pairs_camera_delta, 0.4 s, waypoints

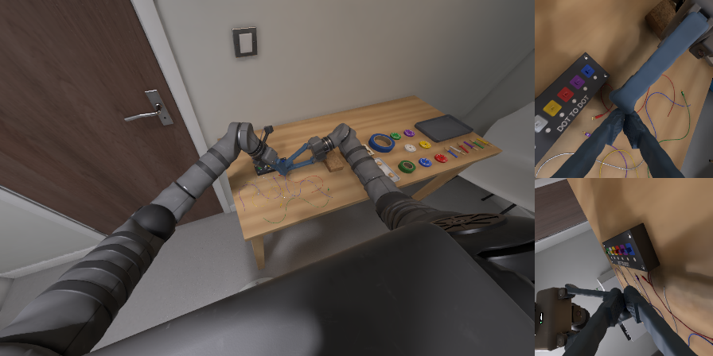R 83 -50 741, -87 47 11, 43 64 64, 2. L 66 -28 726, 59 40 70, 66 25 -70, 0. Camera 618, 0 -59 -80

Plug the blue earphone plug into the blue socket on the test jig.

R: position x=+0 y=+0 z=+0 rotation rx=+0.0 ry=-0.1 rz=+0.1 grip=-2 | L: position x=+0 y=-1 z=+0 rotation rx=+0.0 ry=-0.3 rz=-0.4 grip=+15
